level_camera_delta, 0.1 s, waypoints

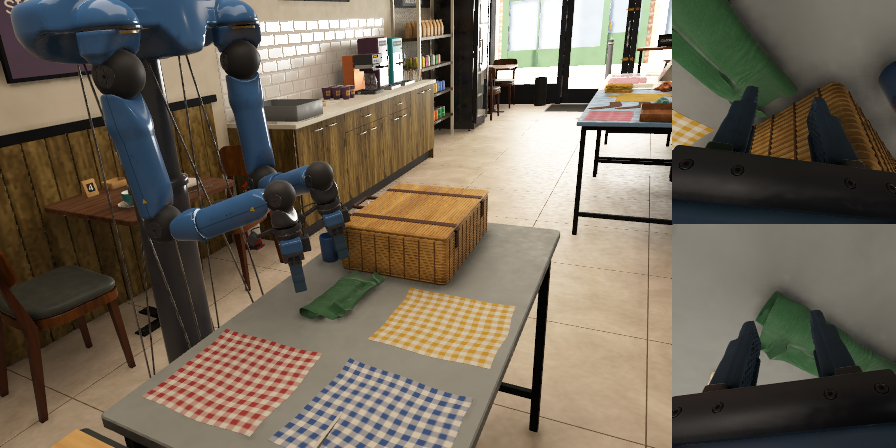R -133 563 1143, 11 99 -2, -17 4 99, 49. L -27 559 1316, 19 98 4, -18 -1 98, 49. Base. Camera 1451, -3 34 94, 100 7 0

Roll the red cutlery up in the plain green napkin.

R507503495499470504506 L510503498500470499506 B500500500
